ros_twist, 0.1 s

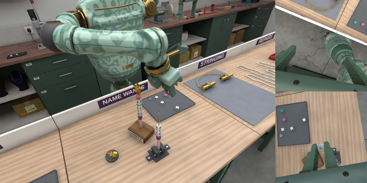R 588 -133 250, 3 43 -90, 100 -6 0, 15. L 283 350 395, 0 0 -100, 0 -100 0, 110. Base. Camera 858 -472 564, -65 48 -59, 63 78 -7

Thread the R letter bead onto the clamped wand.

right_twist: {linear: {x: 0.071, y: -0.205, z: 0.031}, angular: {x: -0.02, y: 0.08, z: -0.21}}
right_gripper: {position: 0.011}
left_twist: {linear: {x: 0.000, y: 0.000, z: 0.000}, angular: {x: 0.00, y: 0.00, z: 0.00}}
left_gripper: {position: 0.110}
cmd_vel: {linear: {x: 0.000, y: 0.000}, angular: {z: 0.00}}
